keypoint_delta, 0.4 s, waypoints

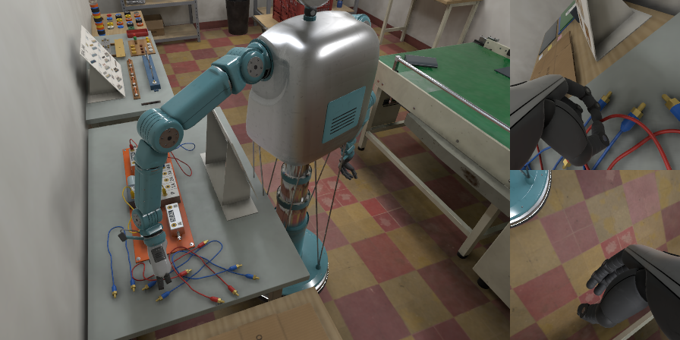R 522 1191 1289, 60 70 -39, -37 67 64, 25, tips 15 27 124, 21 67 125, 4 67 126. L -270 973 564, 0 100 0, -48 0 88, 0, tips 19 -38 107, 23 -51 108, 7 -45 63. Base. Camera 1795, 1 67 75, 100 -2 0

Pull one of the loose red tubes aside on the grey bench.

R500500500501497497498503502t500500500i500500500m500500499 L500481500498499504502499496t500494497i498506496m500500500 B500500500
